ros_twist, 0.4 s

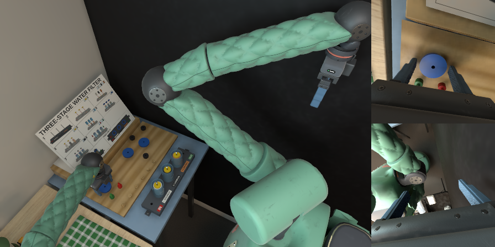R 102 -363 1523, 0 0 -100, 0 -100 0, 110. L 773 25 912, 0 0 -100, 7 -100 0, 71. Base. Camera 133 316 2059, 34 -54 -77, -86 -51 -2

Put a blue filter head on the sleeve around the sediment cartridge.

right_twist: {linear: {x: 0.000, y: 0.000, z: 0.000}, angular: {x: 0.00, y: 0.00, z: 0.00}}
right_gripper: {position: 0.110}
left_twist: {linear: {x: 0.002, y: 0.000, z: -0.001}, angular: {x: 0.00, y: 0.00, z: 0.00}}
left_gripper: {position: 0.051}
cmd_vel: {linear: {x: 0.000, y: 0.000}, angular: {z: 0.000}}
